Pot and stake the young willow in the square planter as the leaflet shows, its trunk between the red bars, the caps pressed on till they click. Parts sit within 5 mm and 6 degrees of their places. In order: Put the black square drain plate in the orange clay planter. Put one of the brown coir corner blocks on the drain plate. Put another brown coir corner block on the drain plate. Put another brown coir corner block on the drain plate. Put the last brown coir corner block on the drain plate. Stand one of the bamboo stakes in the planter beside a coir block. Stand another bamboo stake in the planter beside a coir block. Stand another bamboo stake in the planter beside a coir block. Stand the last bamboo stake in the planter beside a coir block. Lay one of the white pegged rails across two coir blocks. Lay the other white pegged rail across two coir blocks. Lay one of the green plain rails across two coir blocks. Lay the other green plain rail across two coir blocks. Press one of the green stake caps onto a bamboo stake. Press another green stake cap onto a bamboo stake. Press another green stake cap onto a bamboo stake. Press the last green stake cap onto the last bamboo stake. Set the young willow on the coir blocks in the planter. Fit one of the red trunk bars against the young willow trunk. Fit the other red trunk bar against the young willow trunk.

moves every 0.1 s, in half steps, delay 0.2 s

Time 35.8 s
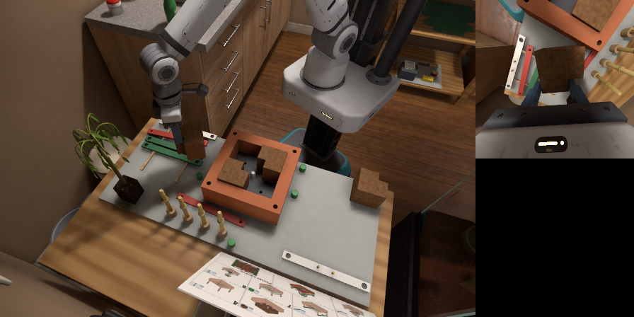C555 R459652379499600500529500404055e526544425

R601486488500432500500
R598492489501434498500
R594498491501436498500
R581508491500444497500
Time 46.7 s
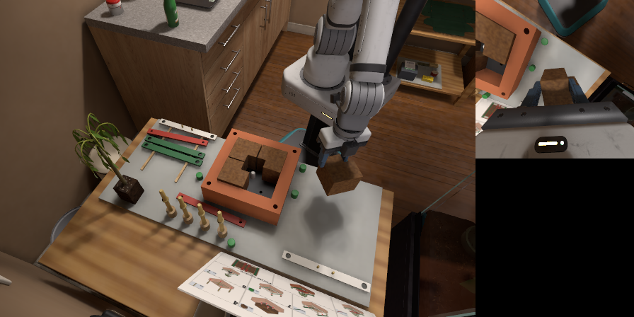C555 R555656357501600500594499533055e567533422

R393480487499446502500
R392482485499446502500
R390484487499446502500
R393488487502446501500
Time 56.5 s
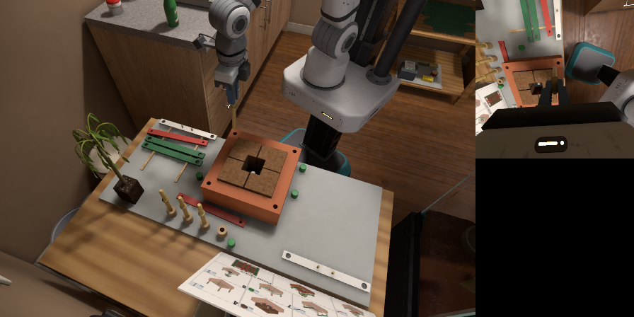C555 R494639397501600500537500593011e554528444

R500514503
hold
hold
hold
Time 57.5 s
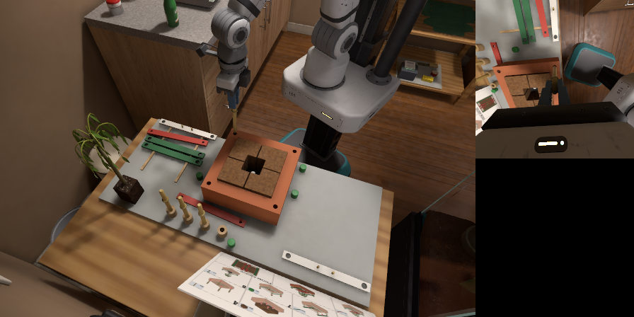C555 R494645399500600499537501593011e552529443

R500522500
R500534500
R500544500
R500546500
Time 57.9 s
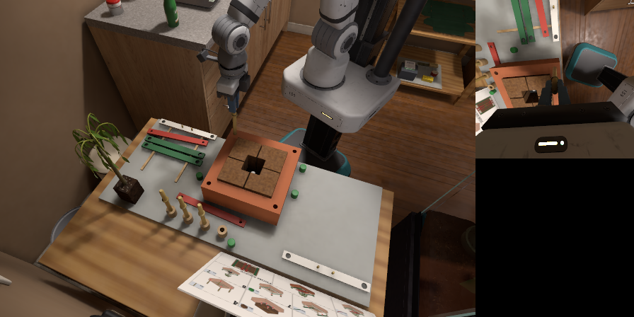C555 R494650399500600499537501593011e549530441

R500540500
R500530500
R500520500
hold
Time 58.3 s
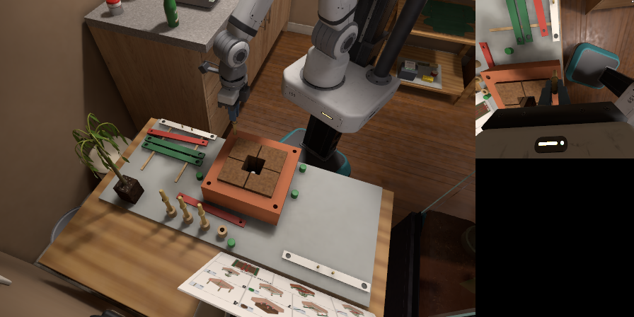C555 R493659399500600499537501593011e544532437

hold
hold
R500500500500500500510
R500500500500500500509
hold
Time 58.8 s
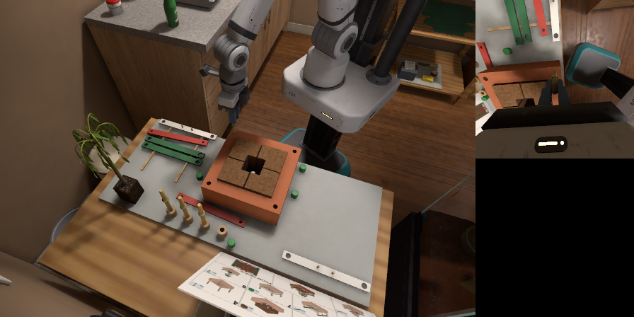C555 R493660399500600499537501593011e544533437

hold
R500492500
R500478500
R499454494500500500508
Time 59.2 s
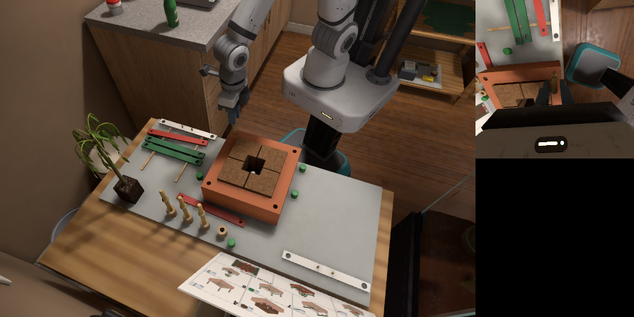C555 R493660399500600499537501593020e544533437

R497430485
R489420463
R481428437
R474448413
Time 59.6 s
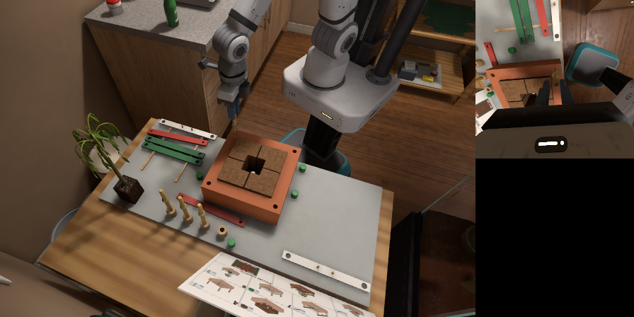C555 R493649397500600499537501593025e550530440

R473470399
R472490394
R471502392
R469510394
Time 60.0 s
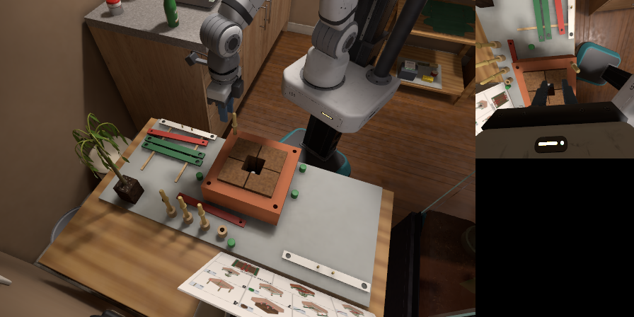C555 R487639378500600500537500593028e545534431

R469516394
R471520395
R471522395
R471526398
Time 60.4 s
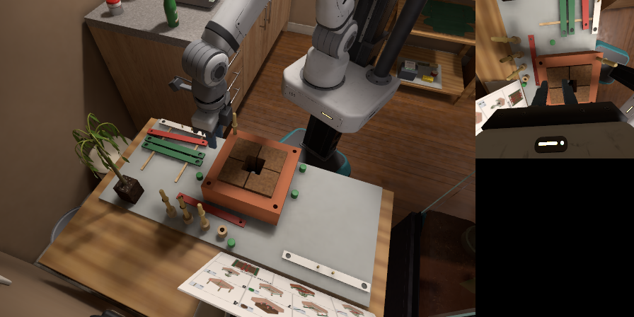C555 R481641356500600500537500593028e536543416

R470532400499500502500
R474538410
R480542428
R487538452
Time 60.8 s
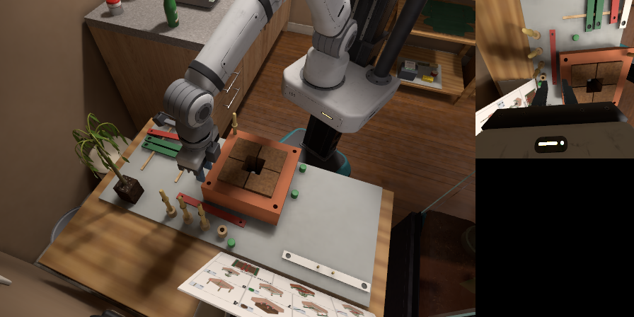C555 R475647335500600500537500593028e528558401

R493530477
R496518492
hold
R500500500500500500500
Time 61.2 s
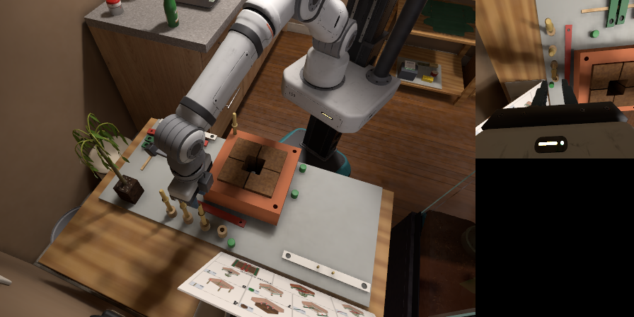C555 R472654326500600500537500593028e525565396

hold
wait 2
R500508500
R500520500
R502536501
